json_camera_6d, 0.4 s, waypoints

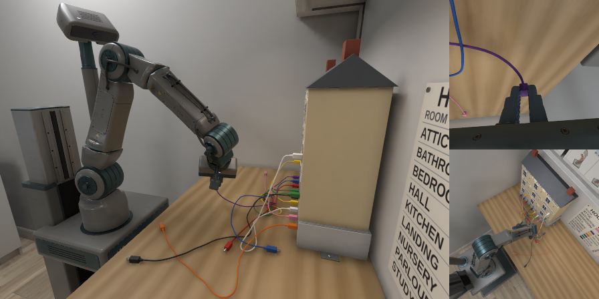R -28 109 741, -9 60 80, -100 -7 -5, 11. Base. Camera 1268, -2 -96 -26
{"arm": {"position": [-0.028, 0.109, 0.741], "rotation": [-0.029, 0.798, -0.602, -0.996, -0.075, -0.051], "gripper": 0.011}, "base": [0.000, 0.000, 0.000]}

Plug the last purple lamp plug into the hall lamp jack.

{"arm": {"position": [-0.012, 0.103, 0.744], "rotation": [-0.404, 0.772, -0.491, -0.885, -0.193, 0.424], "gripper": 0.000}, "base": [0.000, 0.000, 0.000]}
